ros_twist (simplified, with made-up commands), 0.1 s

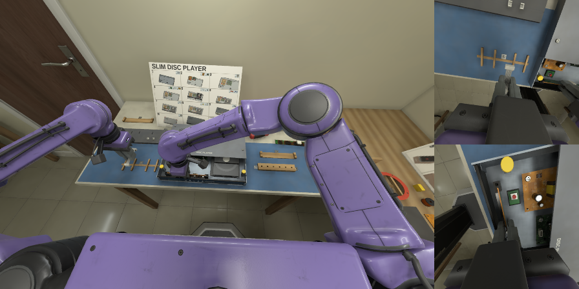R 355 140 33, 1 0 -100, 100 -3 1, 9. L 385 345 113, 0 0 -100, -3 -100 0, 11. Base. Head 2 55. Camera 122 3 590, 57 2 -82, 4 -100 0

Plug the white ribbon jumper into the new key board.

right_twist: {linear: {x: 0.000, y: -0.010, z: 0.055}, angular: {x: 0.00, y: 0.00, z: -0.09}}
right_gripper: {position: 0.010}
left_twist: {linear: {x: 0.000, y: 0.000, z: 0.000}, angular: {x: 0.00, y: 0.00, z: 0.00}}
left_gripper: {position: 0.000}
cmd_vel: {linear: {x: 0.000, y: 0.000}, angular: {z: 0.00}}
head: {pan: 0.00, tilt: 0.00}
